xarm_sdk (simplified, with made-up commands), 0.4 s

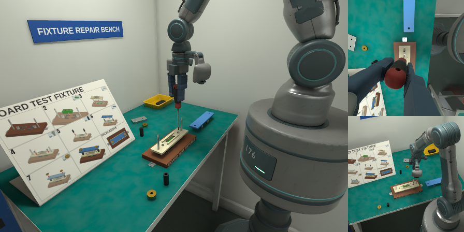R 329 -285 213, 0 0 -100, -36 93 0, 30. Base. Camera 589 408 483, -29 -85 -43, -95 32 0
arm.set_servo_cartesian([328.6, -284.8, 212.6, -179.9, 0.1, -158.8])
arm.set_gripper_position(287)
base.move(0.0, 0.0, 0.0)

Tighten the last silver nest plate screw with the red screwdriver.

arm.set_servo_cartesian([327.1, -288.6, 213.9, -179.9, -0.2, -107.9])
arm.set_gripper_position(201)
base.move(-0.1, 0.0, 0.0)
